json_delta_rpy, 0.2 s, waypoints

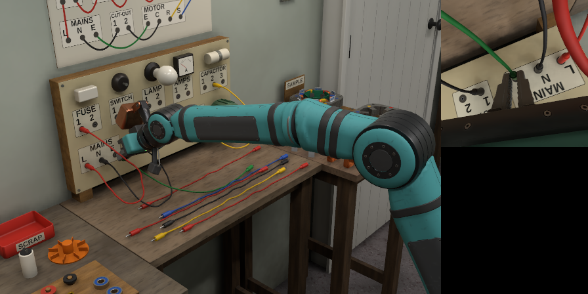R 1035 -268 109, 78 -22 -59, 39 91 17, 10. Base. Camera 294 852 723, 34 -84 -41, -93 -37 -3

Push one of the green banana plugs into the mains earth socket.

{"arm": {"position": {"x": 5.5, "y": -2.9, "z": 0.3}, "rotation": {"roll": 0.1, "pitch": 0.1, "yaw": 0.0}, "grip": 0.00}, "base": {"forward": 0.2, "left": -0.1, "turn_left": 0.0}}
